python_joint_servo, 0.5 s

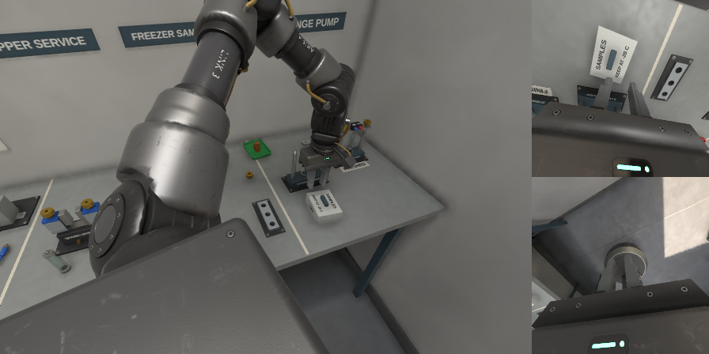R joints 128 32 -119 114 -71 25 9, 484 -247 233, 0 0 -100, -36 -93 0, 16. L joints -48 137 18 108 -44 17 42, 476 442 109, 0 0 -100, -98 19 0, 30. Torso joints 690. Base. Head 60 42. Camera 91 73 593, 37 64 -67, 87 -50 0
right.servo_j([2.226, 0.567, -2.081, 1.984, -1.232, 0.442, 0.153])
right.gripper.move(0.016)
left.servo_j([-0.839, 2.394, 0.318, 1.893, -0.769, 0.292, 0.742])
left.gripper.move(0.030)
torso.move(0.690)
base.move(0.000, 0.000, 0.000)
head.move(1.046, 0.734)

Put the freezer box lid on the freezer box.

right.servo_j([2.225, 0.568, -2.082, 1.984, -1.231, 0.440, 0.153])
left.servo_j([-0.958, 2.457, 0.368, 1.860, -0.717, 0.251, 0.698])
